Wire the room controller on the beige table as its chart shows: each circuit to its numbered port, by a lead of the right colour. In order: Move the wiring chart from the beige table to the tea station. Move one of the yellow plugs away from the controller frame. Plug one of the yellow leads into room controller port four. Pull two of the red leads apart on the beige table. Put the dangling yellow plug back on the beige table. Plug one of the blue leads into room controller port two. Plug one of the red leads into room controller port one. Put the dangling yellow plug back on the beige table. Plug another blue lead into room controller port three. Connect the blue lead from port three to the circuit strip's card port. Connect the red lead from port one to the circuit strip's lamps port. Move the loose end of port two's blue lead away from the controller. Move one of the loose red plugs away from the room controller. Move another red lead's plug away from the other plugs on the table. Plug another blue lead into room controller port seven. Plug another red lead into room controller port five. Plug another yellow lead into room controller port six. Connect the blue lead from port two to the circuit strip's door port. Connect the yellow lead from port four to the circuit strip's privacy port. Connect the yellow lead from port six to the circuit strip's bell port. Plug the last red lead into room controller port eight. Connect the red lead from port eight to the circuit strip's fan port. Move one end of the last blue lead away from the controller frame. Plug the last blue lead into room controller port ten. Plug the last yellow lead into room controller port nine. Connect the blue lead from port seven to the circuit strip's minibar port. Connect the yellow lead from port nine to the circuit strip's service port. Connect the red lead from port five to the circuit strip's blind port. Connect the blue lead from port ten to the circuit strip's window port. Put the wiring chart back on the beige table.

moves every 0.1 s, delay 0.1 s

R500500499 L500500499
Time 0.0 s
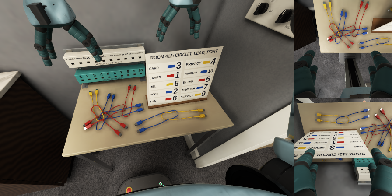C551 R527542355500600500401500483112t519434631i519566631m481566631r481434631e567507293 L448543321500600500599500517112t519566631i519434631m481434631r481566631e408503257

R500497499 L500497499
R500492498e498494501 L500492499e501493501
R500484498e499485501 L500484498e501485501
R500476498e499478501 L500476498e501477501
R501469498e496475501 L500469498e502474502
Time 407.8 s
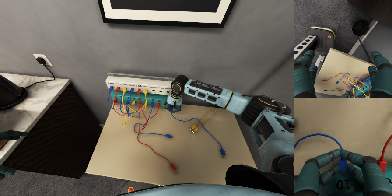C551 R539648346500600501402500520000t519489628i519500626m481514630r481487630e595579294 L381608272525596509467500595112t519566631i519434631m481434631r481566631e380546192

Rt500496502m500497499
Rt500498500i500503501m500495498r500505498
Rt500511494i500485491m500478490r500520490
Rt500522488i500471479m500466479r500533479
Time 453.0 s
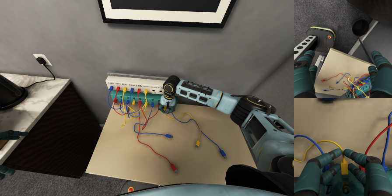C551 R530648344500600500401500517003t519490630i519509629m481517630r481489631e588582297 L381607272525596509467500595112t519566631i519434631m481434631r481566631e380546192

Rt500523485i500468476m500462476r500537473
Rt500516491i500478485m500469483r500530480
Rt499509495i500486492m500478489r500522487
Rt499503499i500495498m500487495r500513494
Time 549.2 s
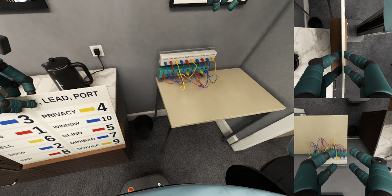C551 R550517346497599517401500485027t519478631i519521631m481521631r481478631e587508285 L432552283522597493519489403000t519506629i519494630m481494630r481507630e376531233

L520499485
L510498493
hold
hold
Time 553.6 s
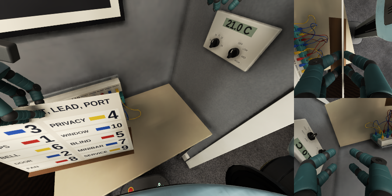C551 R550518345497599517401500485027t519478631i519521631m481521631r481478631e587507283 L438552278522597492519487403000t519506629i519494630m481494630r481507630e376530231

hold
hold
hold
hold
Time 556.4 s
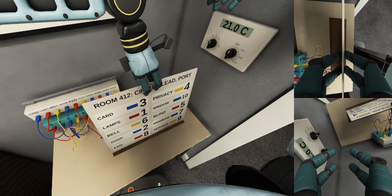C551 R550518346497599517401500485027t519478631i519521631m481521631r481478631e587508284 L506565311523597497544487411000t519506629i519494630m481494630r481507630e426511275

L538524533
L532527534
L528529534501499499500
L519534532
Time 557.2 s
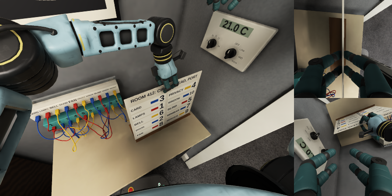C551 R550518346497599517401500485027t519478631i519521631m481521631r481478631e586507284 L521588332524597498545487412000t519506629i519494630m481494630r481507630e447527286

L497520502e501510504
L498510499
hold
hold
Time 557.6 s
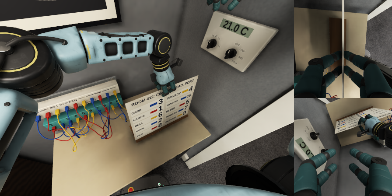C551 R550518346497599517401500485027t519478631i519521631m481521631r481478631e586507284 L520594333524597498545487412000t519506629i519494630m481494630r481507630e447529287

hold
hold
hold
hold
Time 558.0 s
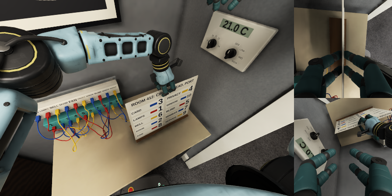C551 R550518346497599517401500485027t519478631i519521631m481521631r481478631e586507284 L520594333524597498545487412000t519506629i519494630m481494630r481507630e447529287

L497498498
hold
hold
hold
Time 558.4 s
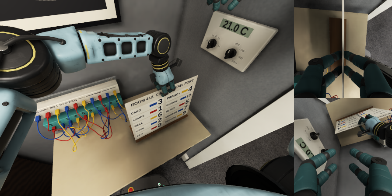C551 R550518346497599517401500485027t519478631i519521631m481521631r481478631e586507284 L520594333524597498545487412000t519506629i519494630m481494630r481507630e446529287

hold
L499500498
L499502498
L499504498
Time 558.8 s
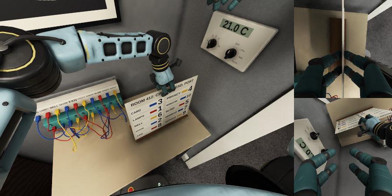C551 R550518346497599517401500485027t519478631i519521631m481521631r481478631e586507284 L520594333524597498545487412000t519506629i519494630m481494630r481507630e446529287

L499505498
L499505498
L499506498
L499506498501501500500
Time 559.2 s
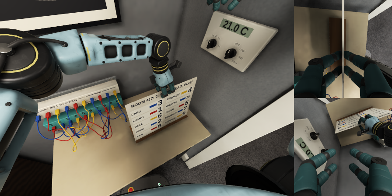C551 R550518346497599517401500485027t519478631i519521631m481521631r481478631e586507284 L520596332524597498545487412000t519506629i519494630m481494630r481507630e446530287

L499506498
L499498498500500500500
L499498498
hold
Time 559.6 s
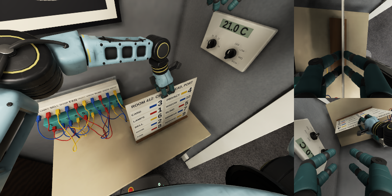C551 R550518346497599517401500485027t519478631i519521631m481521631r481478631e586508284 L520597333524597499545488411000t519506629i519494630m481494630r481507630e446531288

hold
hold
hold
Rt500493500i500508500m500508500r500493500 L494501506t500484491i500526484m500526483r500474483
Rt500484500i500517500m500517500r500483500 L490504515501501500500t500495498i500508496m500508496r500492496
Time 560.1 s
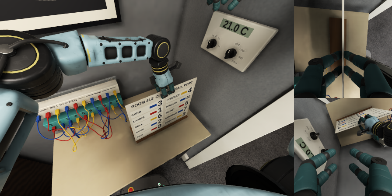C551 R550518346497599517401500485028t519478631i519522631m481521631r481478631e586507284 L520597333524597499545488411000t519506629i519494630m481494630r481507630e446531288

Rr500485500 L486505521t500501500i500499500m500499500r500501500
L486506521t500503500i500497500m500497500r500503500
L490504515t500506500i500495500m500494500r500505500
L495501507t500520501i500481500m500480500r500519500
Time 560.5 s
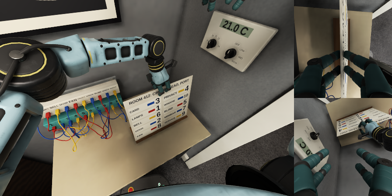C551 R550518346497599517401500485059t519463631i519537631m481537631r481463631e586507284 L516599340524597499544488411002t519509630i519490631m481492630r481510630e447535289

L498496502t500529501i500472500m500471501r500533499
L498492501t500522501r500534498
L497486502m500486500r500517499
L496481503t500504500r500502500
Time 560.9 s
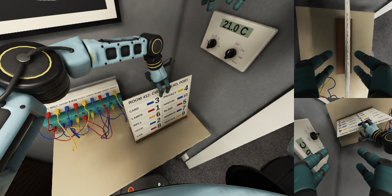C551 R550518346497599517401500485060t519462631i519538631m481538631r481463631e586508284 L515597341524597499544488411054t519536631i519465631m481466631r481541630e447535289

L496474505i500498500r500495501
L495468505e508490496
L492463502
L488462496
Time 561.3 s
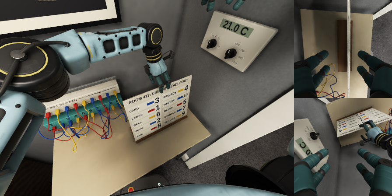C551 R550518346497599517401500485060t519462631i519538631m481538631r481463631e587507284 L514588344524597499544488411060t519538631i519462631m481462631r481539631e448531287

L480467482
L472473467
L466478455e447469484
L463480450
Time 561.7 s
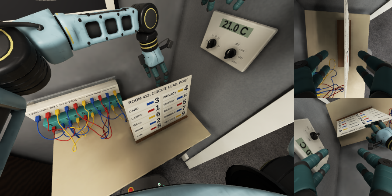C551 R550518346497599517401500485060t519462631i519538631m481538631r481463631e586507284 L507578337524597500544489411060t519538631i519462631m481462631r481538631e435522284

L462485449
L462489449
L461494449e451487472
L459496450
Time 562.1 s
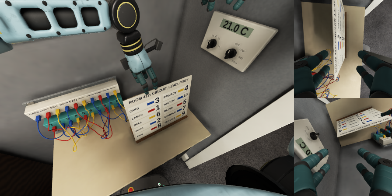C551 R550518346497599517401500484060t519462631i519538631m481538631r481463631e587508284 L495572321524597501544489411060t519538631i519462631m481462631r481538631e416515275

L458498450
L458498449
L459498449
L460498451e459506461
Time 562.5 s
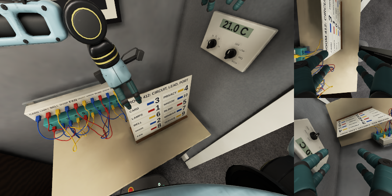C551 R550518346497599517401500484060t519462631i519538631m481538631r481463631e587508284 L481572304525597500544489411060t519538631i519462631m481462631r481538631e400514263

L466499458
L474500467
L485500480
L493500490
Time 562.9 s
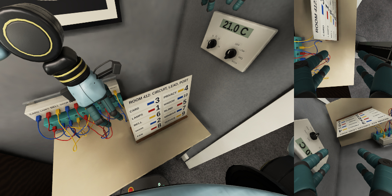C551 R550518346497599517401500484060t519462631i519538631m481538631r481463631e587508285 L470571291525597500544489411060t519538631i519462631m481462631r481538631e390517252

hold
hold
hold
hold
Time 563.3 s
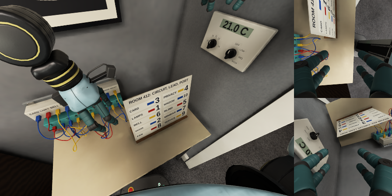C551 R550518346497599517401500485060t519462631i519538631m481538631r481463631e587508285 L469571289524597499544488411060t519538631i519462631m481462631r481538631e389517252

hold
R499499498 L500500499
R499499497
hold
hold
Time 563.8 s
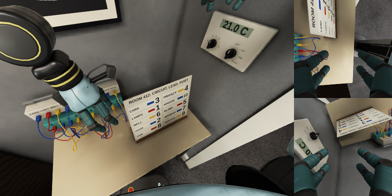C551 R550518346497599517401500485060t519462631i519538631m481538631r481463631e587508284 L469571289524597499544488411060t519538631i519462631m481462631r481538631e389517252

hold
hold
hold
hold
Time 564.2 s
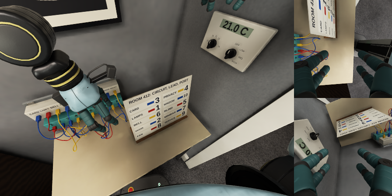C551 R550517346497599517401500485060t519462631i519538631m481538631r481463631e587508285 L469571289524597499544488411060t519538631i519462631m481462631r481538631e389517252

hold
hold
hold
hold
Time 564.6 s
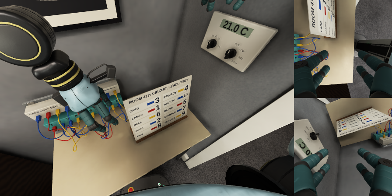C551 R550518346497599517401500485060t519462631i519538631m481538631r481463631e587508284 L469571289524597499544488411060t519538631i519462631m481462631r481538631e389517252

done
